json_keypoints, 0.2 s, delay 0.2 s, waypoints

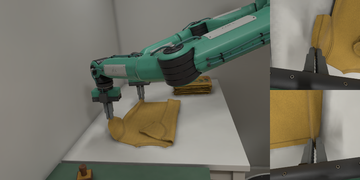R 739 -19 821, -1 0 -100, 98 19 -1, 6. L 746 310 862, 1 -1 -100, -98 -19 -1, 4. Base. Camera 242 1090 1259, 41 -86 -31, -91 -39 -12
{"right": {"points": [740.0, -19.3, 941.5, 726.3, -21.7, 821.6, 751.7, -16.8, 821.4]}, "left": {"points": [744.5, 310.5, 982.4, 734.4, 307.5, 862.3, 757.7, 311.9, 862.6]}, "base": [0.0, 0.0, 0.000]}

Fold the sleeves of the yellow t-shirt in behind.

{"right": {"points": [723.2, -22.6, 954.1, 708.3, -25.6, 834.3, 735.1, -20.4, 834.0]}, "left": {"points": [706.4, 302.3, 1010.7, 695.5, 299.1, 890.8, 716.0, 303.0, 890.6]}, "base": [-0.2, -0.2, 0.000]}
